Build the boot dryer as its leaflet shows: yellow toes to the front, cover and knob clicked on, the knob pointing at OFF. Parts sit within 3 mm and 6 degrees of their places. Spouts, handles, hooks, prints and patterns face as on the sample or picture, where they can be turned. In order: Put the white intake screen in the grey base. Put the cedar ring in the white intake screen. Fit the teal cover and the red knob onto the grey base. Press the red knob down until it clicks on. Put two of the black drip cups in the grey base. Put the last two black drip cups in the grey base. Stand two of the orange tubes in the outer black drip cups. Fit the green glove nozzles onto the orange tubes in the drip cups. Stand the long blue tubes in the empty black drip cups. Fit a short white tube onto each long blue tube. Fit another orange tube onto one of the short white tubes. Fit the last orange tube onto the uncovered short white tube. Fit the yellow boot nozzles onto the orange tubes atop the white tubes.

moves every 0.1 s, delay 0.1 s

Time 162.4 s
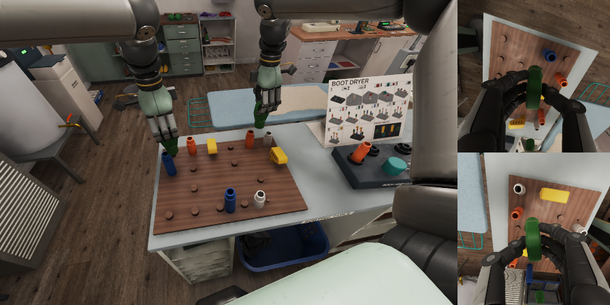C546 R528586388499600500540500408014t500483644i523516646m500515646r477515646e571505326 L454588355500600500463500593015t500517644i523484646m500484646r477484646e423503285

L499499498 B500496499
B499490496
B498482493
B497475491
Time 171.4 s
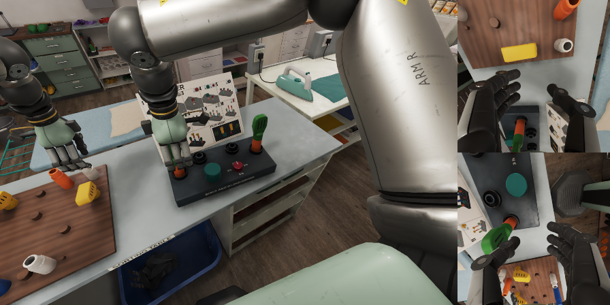C546 R461594333500600499531499405045t500467644i523531647m500530646r477530647e534504325 L385606345500600500471500596045t500532645i523469646m500470646r477469646e387515272

R479518481
R486520486501501501500
R493518492
R499514497
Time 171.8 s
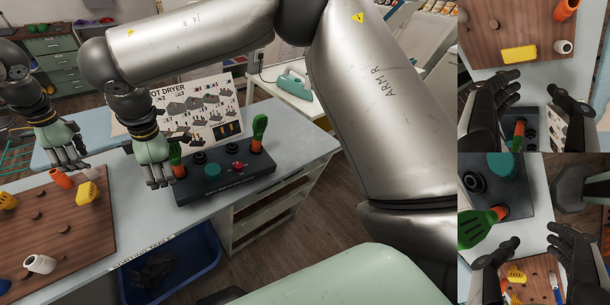C546 R454601327500600500529500404045t500467644i523531647m500530646r477530647e527508325 L385606345500600500471500596045t500532645i523469646m500470646r477469646e387515271

R501508499
hold
hold
hold
hold
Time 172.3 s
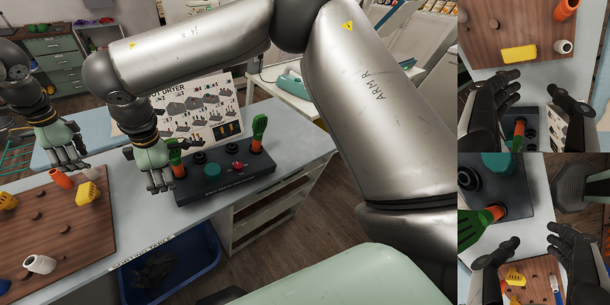C546 R453605327500600500529500404045t500467644i523531647m500530646r477530647e525510326 L385606345500600500471500596045t500532645i523469646m500470646r477469646e387515271

R502499500
R503499501 L503498500
R503499501
R503499500 L503499500
L502499499
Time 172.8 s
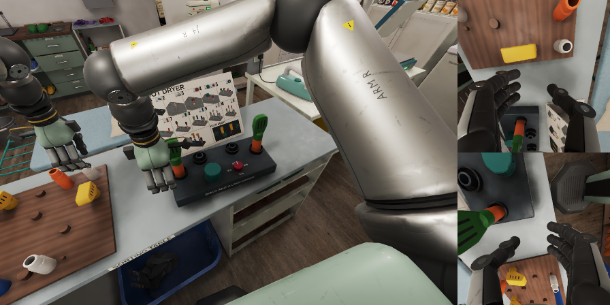C546 R454605327500600500529500404045t500467644i523531647m500530646r477530647e526510326 L385606345500600500471500596045t500532645i523469646m500470646r477469646e387515272

hold
hold
B500503500
B498510500
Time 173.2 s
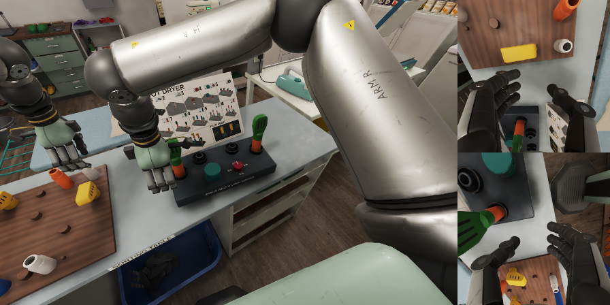C546 R454604327500600500529500404045t500467644i523531647m500530646r477530647e526510326 L385606345500600500471500596045t500532645i523469646m500470646r477469646e387515272

B497518500
B496526500
B495533500
B493540500
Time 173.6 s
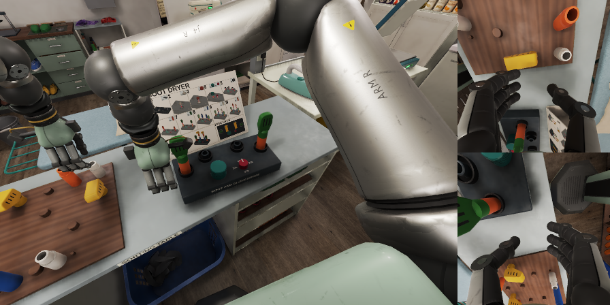C546 R453604327500600500529500404045t500467644i523531647m500530646r477530647e525510326 L385605345499600500471500596045t500532645i523469646m500470646r477469646e387515271

B492546500
B491552500
B490556500
B490560500
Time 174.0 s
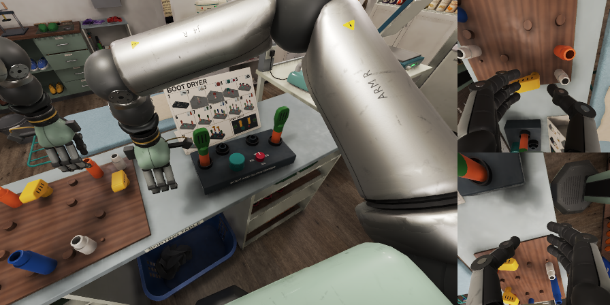C546 R454604327500600500529500404045t500467644i523531647m500530646r477530647e528510327 L385606345500600500471500596045t500532645i523469646m500470646r477469646e390515273

B489563500
B489565500
B489566500
B489567500
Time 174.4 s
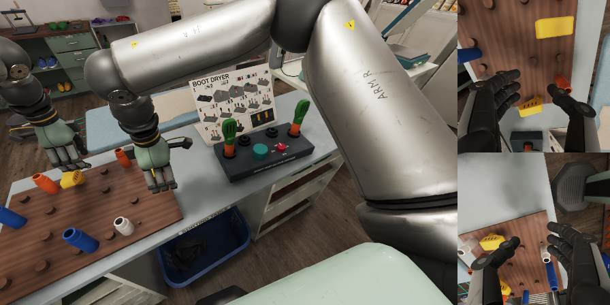C546 R454604327500600500529500404045t500467644i523531647m500530646r477530647e526510326 L385606345500600500471500596045t500532645i523469646m500470646r477469646e387515272

B489565500
B489565500
B490561500
B490557501
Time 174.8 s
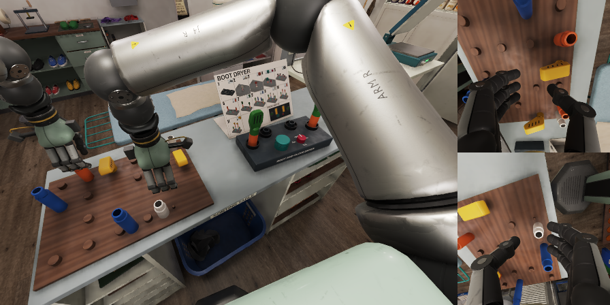C546 R454605327500600500529500404045t500467644i523531647m500530646r477530647e526510326 L385606346500600500471500596045t500532645i523469646m500470646r477469646e388515272

B491553501
B492549500
B493542499
B494534500
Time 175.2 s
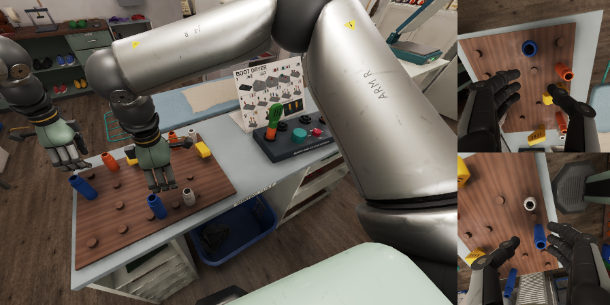C546 R454605327500600500529500404045t500467644i523531647m500530646r477530647e527510327 L386606346500600500471500596045t500532645i523469646m500470646r477469646e388515272

B495528500
B496521500
B498513500
hold
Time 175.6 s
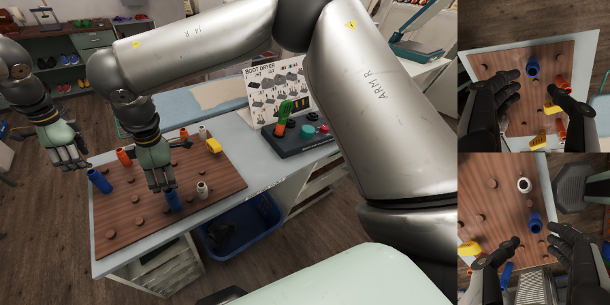C546 R454605328500600500529500404045t500467644i523531647m500530646r477530647e527510327 L386606346500600500471500596045t500532645i523469646m500470646r477469646e388515272

hold
hold
hold
hold
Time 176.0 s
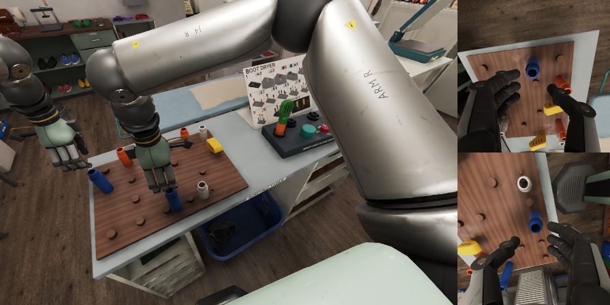C546 R454605327500600500529500404045t500467644i523531647m500530646r477530647e526510326 L385606345500600500471500596045t500532645i523469646m500470646r477469646e387515271

hold
hold
hold
hold
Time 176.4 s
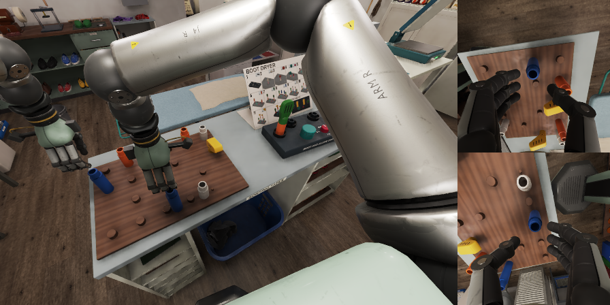C546 R454605327500600500529500404045t500467644i523531647m500530646r477530647e526510326 L385606345500600500471500596045t500532645i523469646m500470646r477469646e388515272

R502508498 L501507498
R501517496 L500516497
R500524496 L499524497
R500527497 L500526498
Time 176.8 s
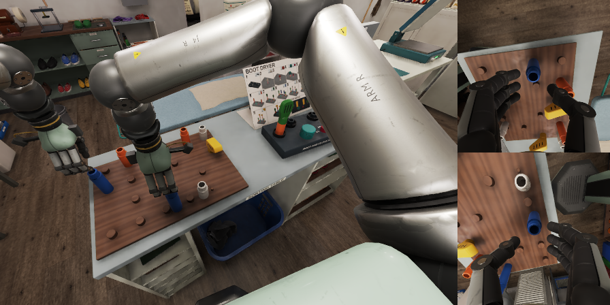C546 R453611326500600500529500404045t500467644i523531647m500530646r477530647e525514328 L385612345500600500471500596045t500532645i523469646m500470646r477469646e386518272

R501525498 L501525498e493521504
R501521498 L502520498e494520504
R501515499 L501515498
R502510499 L501509499
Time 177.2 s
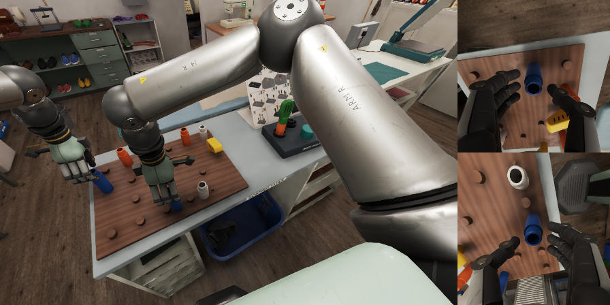C546 R453620326500600500529500404045t500467644i523531647m500530646r477530647e523520329 L385621344500600500471500596045t500532645i523469646m500470646r477469646e383525273

R502504499
R502502499 L502501499
hold
hold
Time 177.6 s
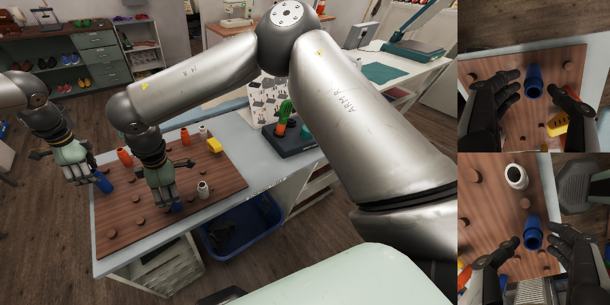C546 R453622326500600500529500404045t500467644i523531647m500530646r477530647e523521330 L385623344500600500471500596045t500532645i523469646m500470646r477469646e383526273

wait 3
Rt500503500i500496500m500497500r500497500 L502499499t500497500i500503500m500503500r500503500
R502499500t500506500i500493500m500494500r500493500 L503499500t500493500i500507500m500506500r500507500
Rt500509500i500490500m500490500r500490500 Lt500490500i500510500m500510500r500510500
Rt500511500i500495500m500490500r500494500 L502499499t500498500i500500501m500500501r500500501
Rt500504500i500495500m500496500r500495500 Lt500495499i500502500m500502500r500502500
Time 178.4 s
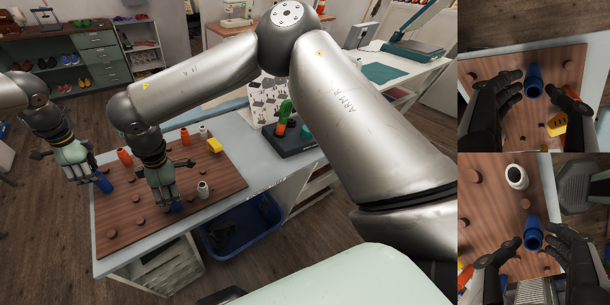C546 R453622326500600500529500404032t500473644i523523647m500523646r477523647e523520330 L385623345500600500471500596032t500526645i523476646m500476646r477476646e383526273

Rt500504500i500496500m500496500r500496500 Lt500499500i500501500m500501500r500501500
Rt500502500i500498500m500498500r500499500 Lt500495500i500506500m500506500r500506500
Rt500507498i500497499m500496499r500497499
R501499500t500511496i500495498m500493498r500496498 Lt500499500i500501500m500501500r500501500
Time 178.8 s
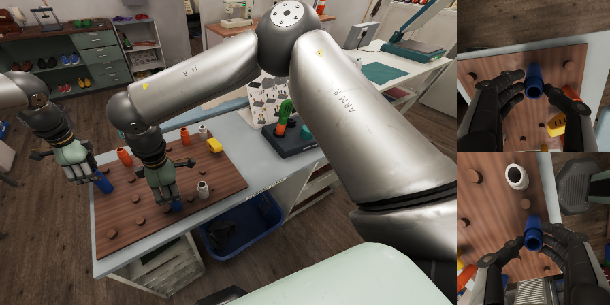C546 R453622326500600500529500404027t500476645i523520647m500521647r477520647e523520330 L385623345500600500471500596027t500523645i523478647m500478647r477478647e383526273

R501498500t500511496 Lt500495498i500502499m500503499r500502499
R501496499t500511497i500495499m500490497r500495499 L501496499t500490497i500504498m500505498r500504498
R501491499m500488497 L501491499t500488496i500506498m500507498r500505498
R502484499t500508498 L502484499t500490497i500504499
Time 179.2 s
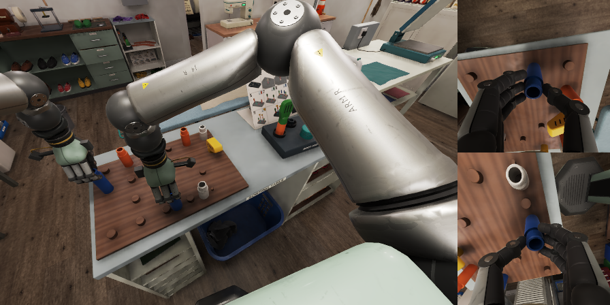C546 R453621326500600500529500404025t500481644i523515645m500523647r477515645e523520329 L385622345500600500471500596024t500520644i523482646m500478647r477482646e383525273

R503478500t500508498i500498500m500486496r500498500 L503478499t500491497i500504499m500511497r500504499
R507473501m500485496 L507472498500498500500m500513497
R513470504500501500500 L513469496500497500500
R522470508t500507498m500489497e522481498 L521468494500497500500m500513496r500502500
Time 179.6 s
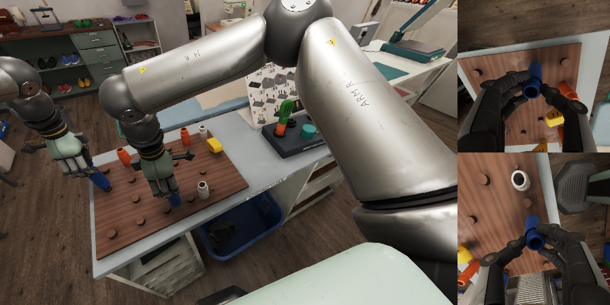C546 R455611327500600500529500404025t500480644i523512645m500523647r477513645e528514329 L387613344500600500470500595023t500518644i523486645m500477647r477486644e384519271

R530473512500501500500t500506498i500501500r500501500 L529470493500497500500i500501500
R539478515499502500500t500504499i500502501m500490498r500502501 L538473492500496500500t500493498e509483499
R544482518t500503499m500491498 L544476491500496501500e514478500
R546483519500501500500i500502501r500502501 L547478491500496500500t500494499i500500501m500512497r500499501e515480501
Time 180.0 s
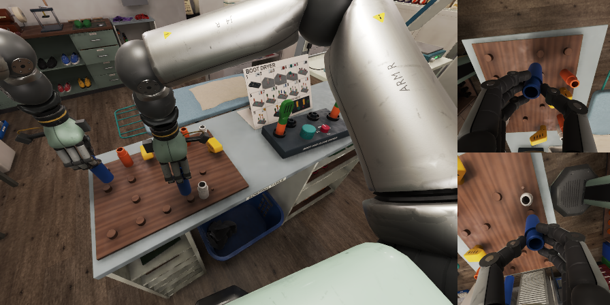C546 R468601333500600500527500404025t500480644i523513645m500523648r477514645e544507329 L400601342500600500465500594023t500518644i523487644m500477647r477487644e387511269

R545483519500501500500t500502500m500492498r500502501e538484492 L545479490500496500500i500499501m500510498e516481501
R545482518500502499500t500502500i500502501e537482489 L540481490500496500500t500495499m500509498r500498501e517482501
R543483517i500502500m500493498r500502500e536489491 L533484491500497500500t500497499i500498501m500508498e515486503
R539485516500501500500t500502499e532495494 L524488494499498499500t500498500i500497501m500507498r500497501
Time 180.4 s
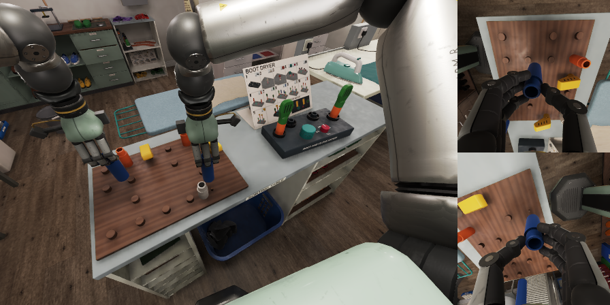C546 R487594341500600500525500403026t500478645i523515646m500522648r477516646e561501326 L417593338499600500459499591024t500519645i523486645m500477648r477486645e393503268

R533488514500501500500m500494498 L516492497500498499500t500499500
R524491510i500501500 L508496498500499500500t500499500i500497500m500506498
R516493506500501499500t500505499i500499500m500493498 Lt500499499r500498500
R507496502t500508498i500498500m500491498r500498500 Lt500499499
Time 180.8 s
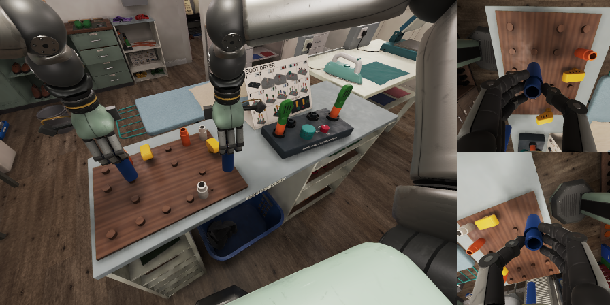C546 R500589347499600500524500403026t500477645i523516646m500521647r477517646e570501324 L423590337499600500458500591025t500520645i523483646m500478647r477484646e394502269

Rt500511496i500496499m500490497r500496499
Rt500510497i500497499 Lt500497499m500506498
R500499499t500508497i500499499m500491497r500498499 Lt500493498i500502500m500507498r500502500
Rt500505498i500501500r500501500 Lt500489497i500504499m500509498r500504499
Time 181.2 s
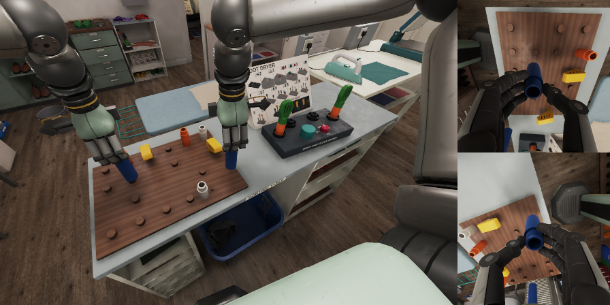C546 R501589348500600500523500403025t500479645i523513645m500522648r477514645e571500324 L423590337499600500458500591025t500521645i523482646m500479647r477482646e394502269

Rt500503500i500502501m500492498r500502501 Lt500488496i500505499m500510498r500505499
R500499498 Lt500490497r500503499
Rt500504499m500490497 Lt500494498i500501500m500509497r500501500
Rt500504499m500492498 Lt500497499i500499500m500509497r500499500
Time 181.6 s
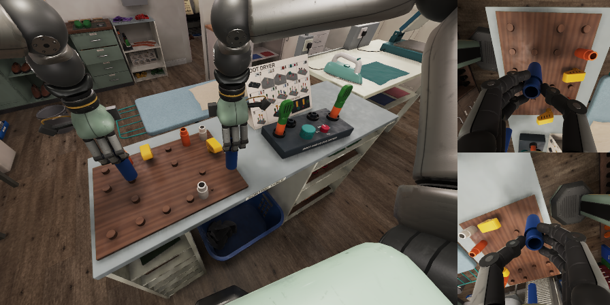C546 R501589348500600500523500403026t500478645i523515646m500522648r477515646e571500324 L423590337499600500458500591023t500518644i523487645m500477648r477487645e394502269

Rt500503499i500501500m500493498r500501500 Lt500499500i500498501m500508498r500498501
Lt500499500i500497501r500497501
Rt500502499m500494498 Lt500499500m500507498
Ri500501500r500501500 B500498500
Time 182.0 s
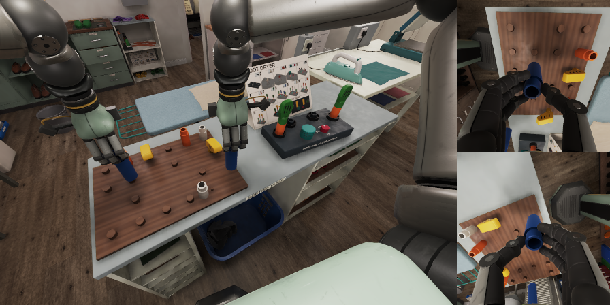C546 R501589348500600500523500403026t500478645i523515646m500522648r477516646e571500324 L423590337499600500458500591025t500520645i523485646m500478648r477485646e394502269

Lt500499499i500498500 B501494501
Rt500505498m500493498 L500499499m500505499r500499500 B503486503
Rt500508498i500498500m500492498r500498500 B504479504
Rt500509497i500497499m500491497r500497499 Lt500497499 B505471505
